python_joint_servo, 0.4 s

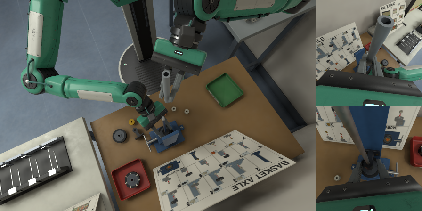R joints 49 38 -70 106 -153 59 47, 650 -108 111, 65 26 -72, 39 -92 2, 39. L joints 83 21 -68 108 -124 72 42, 615 -77 417, 56 -52 -64, -68 -73 0, 15. Torso joints 626. Base. Camera 757 -125 812, -30 4 -95, 34 94 -7
right.servo_j([0.861, 0.662, -1.213, 1.856, -2.674, 1.037, 0.816])
right.gripper.move(0.039)
left.servo_j([1.444, 0.369, -1.193, 1.890, -2.165, 1.258, 0.731])
left.gripper.move(0.015)
torso.move(0.626)
base.move(0.000, 0.000, 0.000)

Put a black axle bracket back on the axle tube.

right.servo_j([0.854, 0.677, -1.212, 1.880, -2.676, 1.041, 0.819])
left.gripper.move(0.007)
